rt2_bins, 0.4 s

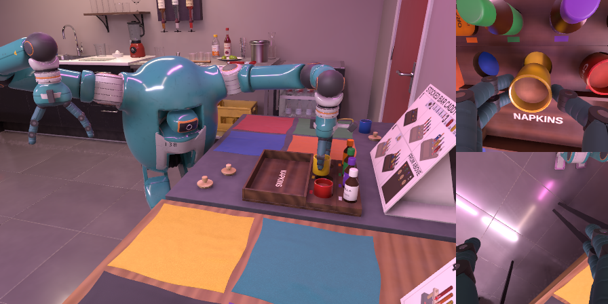R 329 -380 192, 0 0 -100, 0 100 0, 126, tips 0 -75 146, 12 74 147, -12 74 147. L 574 319 86, -12 9 -99, 72 -67 -15, 42, tips 0 30 145, 12 -30 146, -12 -29 146. Base. Camera 1298 -259 485, -86 33 -38, 37 93 -2

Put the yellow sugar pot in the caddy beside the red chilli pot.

0 128 128 128 128 128 128 0 128 128 128 128 128 128 128 128 128 133 132 117 128 128 128 199 128 128 128 128 128 128 128 128 128 128 128 128
